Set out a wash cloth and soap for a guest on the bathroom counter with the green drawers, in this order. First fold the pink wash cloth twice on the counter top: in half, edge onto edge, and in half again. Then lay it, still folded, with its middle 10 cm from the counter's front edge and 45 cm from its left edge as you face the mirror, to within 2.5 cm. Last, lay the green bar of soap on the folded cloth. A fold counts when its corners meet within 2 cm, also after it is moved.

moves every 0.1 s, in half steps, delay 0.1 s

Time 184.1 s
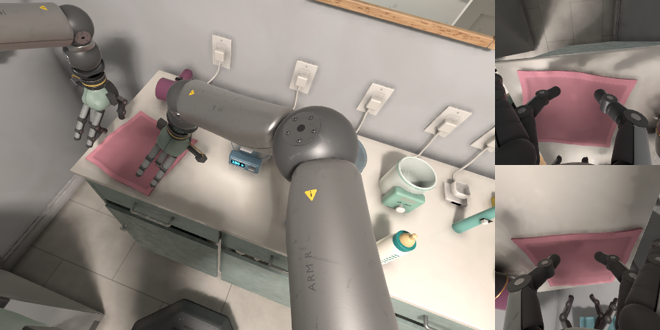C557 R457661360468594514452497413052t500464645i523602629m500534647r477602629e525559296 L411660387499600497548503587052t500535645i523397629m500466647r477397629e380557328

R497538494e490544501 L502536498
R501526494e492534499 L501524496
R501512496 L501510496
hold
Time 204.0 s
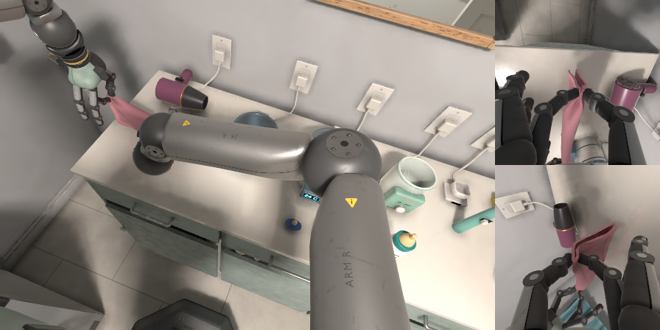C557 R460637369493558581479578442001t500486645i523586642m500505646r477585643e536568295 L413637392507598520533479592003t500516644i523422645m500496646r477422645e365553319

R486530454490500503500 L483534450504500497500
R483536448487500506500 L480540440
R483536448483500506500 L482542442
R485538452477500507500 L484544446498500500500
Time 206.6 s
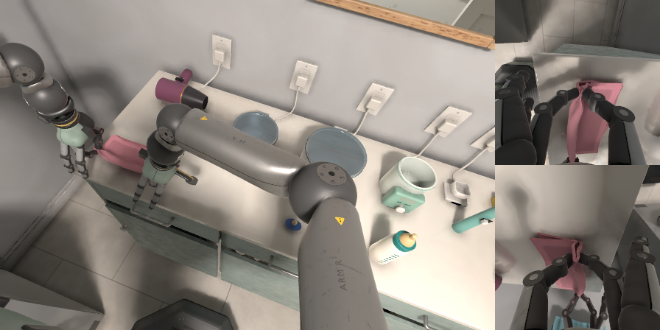C557 R452663345472593523467513407001t500487645i523587642m500505646r477585642e536585293 L403664364504599510533490594003t500516644i523422645m500496646r477422645e351563310

R499498494t500496499i500508495m500500496r500507495 L499498492t500497497i500488494m500505494r500488494
R499498490t500470501i500512490m500533501r500513491 L499498490t500517500i500479487m500475500r500479487
R498498488t500468502i500513490m500543501r500514490 L499496490t500523501m500467501
R498498486t500464500m500543501 L498496486t500526501i500487491m500464501r500487491
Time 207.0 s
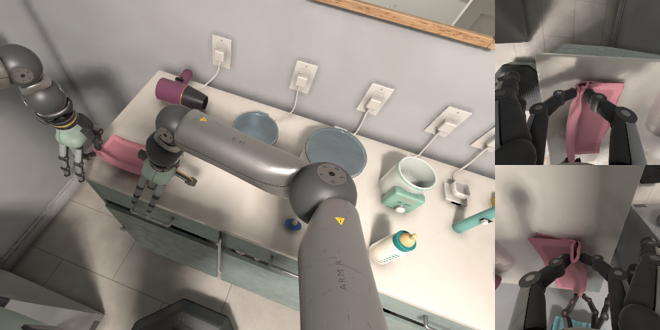C557 R452663344472593523467513407040t500470646i523597633m500527648r477593637e536585293 L402664362504599510533490594028t500526644i523406635m500480646r477406635e350564309

R496498482t500479499m500523499r500504497 L498498482t500516500i500492494m500480500r500492494
R495498478m500508499r500504496 L495498480t500507500m500493500
R495494480t500496499r500504496 L493492481t500501500i500498498r500498498
R496468484 L496464484
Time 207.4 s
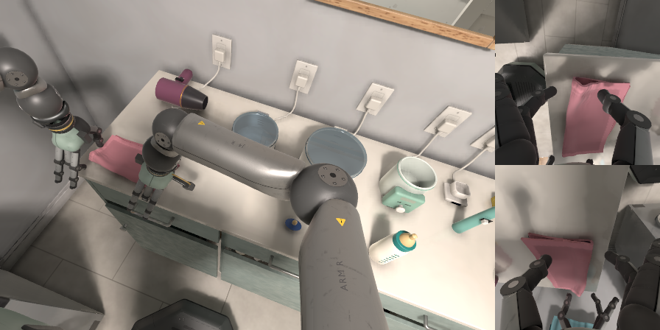C557 R450663340472593523467514407082t500450645i523603629m500550647r477597634e537585293 L401663359504599510533490594062t500540645i523398629m500461647r477398629e348564306

R501440490r500507494 L501438490500498500500m500501500
R515432490500498500500 L507440493500490500500i500498498r500498498
R533442487500496498500 L514458496498482500500r500497497
R559460486497494496500r500502498e542452498 L524476499496474499500
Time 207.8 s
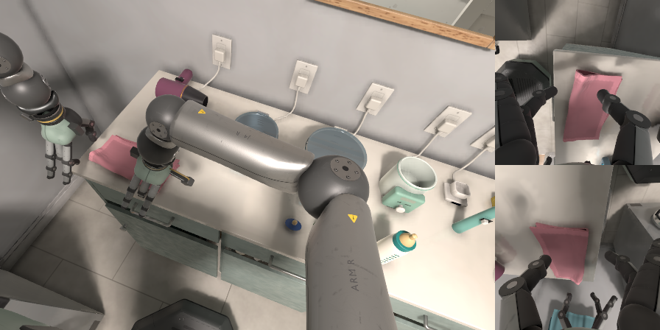C557 R453651338473593523468514406082t500450645i523603629m500550647r477603629e541579294 L402653357503599510526490596061t500540645i523400631m500461647r477400631e347562305

R582472481495492495500e561446492 L529488502496466499500e526488527
R598482478495490493500e570466482 L529496502498462500500
R606486475495488491500 L529496502498462498500
R607492473495488491500e573458472 L528496500498464498500
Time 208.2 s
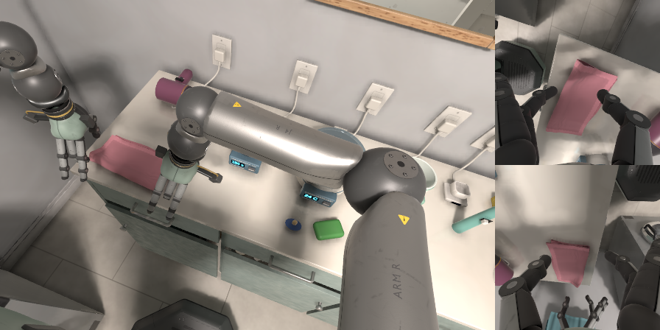C557 R473646334476595518476512404082t500450645i523603629m500550647r477603629e556571290 L408651358502600508499492600061t500540645i523399631m500461647r477400631e351559310

R605492473495490493500e568456466 L528496500498464498500
R604492476495490493500 L529494502498462498500
R602496476495488493500 L529494502498462498500
R602500476495488491500e553466462 L528498500498464498500
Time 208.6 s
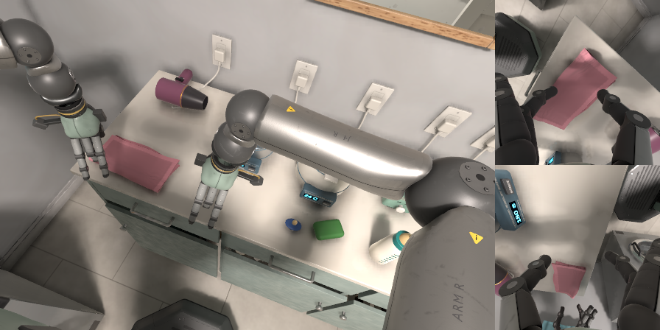C557 R496645329480597513485510402082t500450645i523603629m500550647r477603629e572564282 L414651359501600506471495596061t500540645i523399631m500461647r477400631e356558314

R600500476497490490500e551460461 L529496502498464498500e529488520
R597500474497490492500 L526494500496462499500
R597502472495490493500 L529492502498462498500
R597504474495490491500 L528496500498462498500
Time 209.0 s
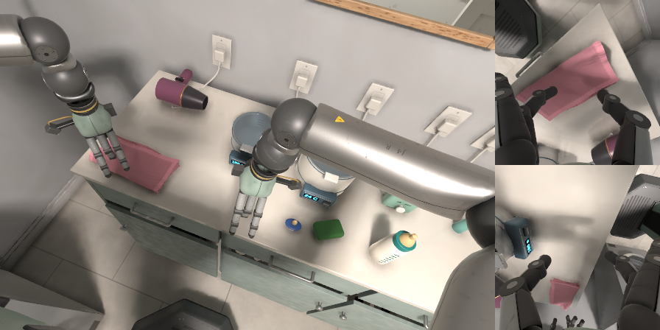C557 R518646324485598509493508401082t500450645i523603629m500550647r477603629e584558272 L420650360501600503446498584061t500540645i523399631m500461647r477400631e362556318

R596504477495490491500e537478459 L529496502498464498500e529492520
R595504475495490493500e532468457 L527496502496464499500e533480520
R595502475497490492500e532478457 L527496502498462498500e533486518
R595502475497490492500e529490460 L526496500498462498500
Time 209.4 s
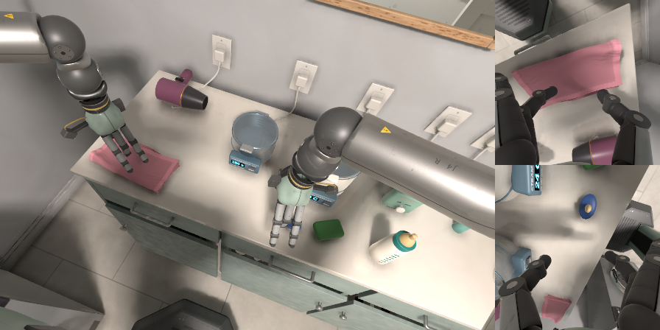C557 R539647319490599505501506400082t500450645i523603629m500550647r477603629e592554262 L426650361501600501424500565061t500540645i523399631m500461647r477400631e367554321

R594504477497490492500 L528496500498464498500
R596504477495490493500 L527494502498464498500
R593502475495492491500 L524496501498466498500
R593504475497492490500 L514498498498478500500
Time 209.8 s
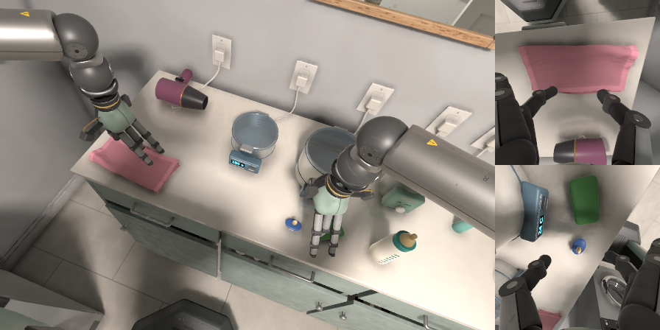C557 R560648314496600502509502400082t500450645i523603629m500550647r477603629e598553253 L431649361502600500409502542061t500540645i523399631m500461647r477400631e371554324

R588504478497490492500
R554502484
R517498494 L500498498
R500498498500500498500
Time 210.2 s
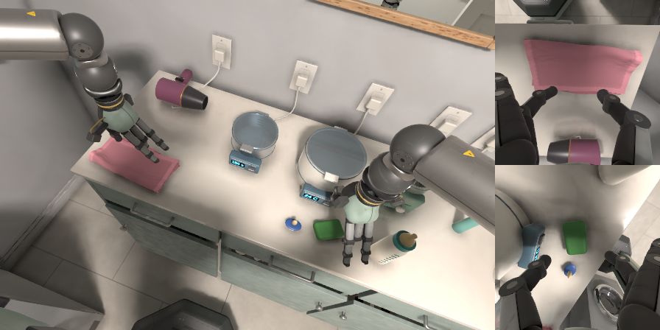C557 R572649311499600500513500401082t500450645i523603629m500550647r477603629e601553247 L432649361502600499408502539061t500540645i523399631m500461647r477400631e372554324

hold
R498498498
hold
R498498498 L499498496
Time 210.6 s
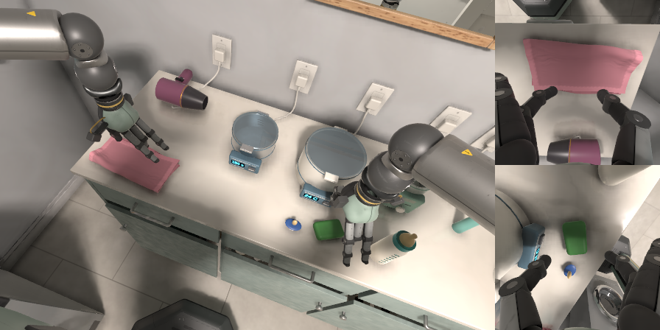C557 R572648311499600500513500401082t500450645i523603629m500550647r477603629e601553248 L432649362502600499408502539061t500540645i523399631m500461647r477400631e372554324

L497498496
R497498496
hold
hold
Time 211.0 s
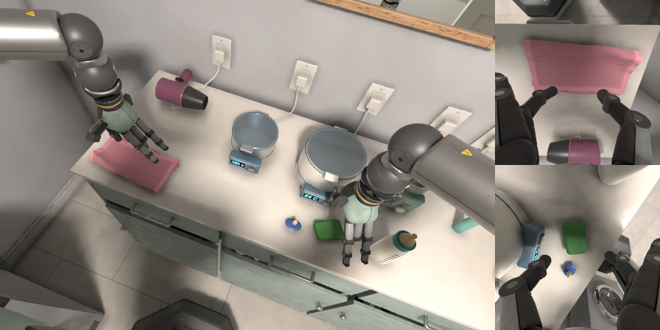C557 R572648311499600500513500401082t500450645i523603629m500550647r477603629e601553248 L432649361502600499408502539061t500540645i523399631m500461647r477400631e372555324

hold
Rt500498501i500499501m500501500r500498501
Rt500492502i500492506m500507501r500492506
Rt500487502i500482512m500516501r500482512
Rt500480501i500476515m500517501r500476515
Rt500481498i500479511m500517499r500479512
Rt500487498
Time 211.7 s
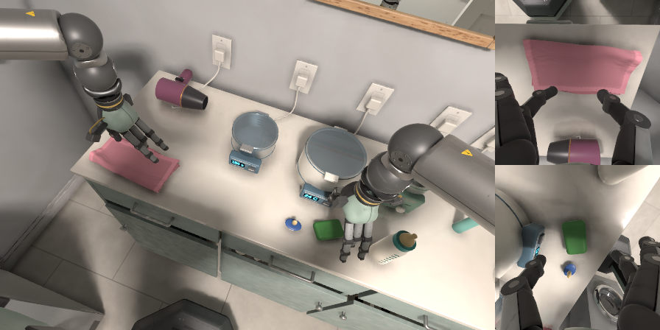C557 R572648311499600500513500401114t500434647i523584642m500566648r477584642e601553248 L432649361502600499408502539061t500540645i523399631m500461647r477400631e372555324

Rm500506499
Rr500497501
hold
R500510500t500503500i500495501m500496500r500496501 L499518494
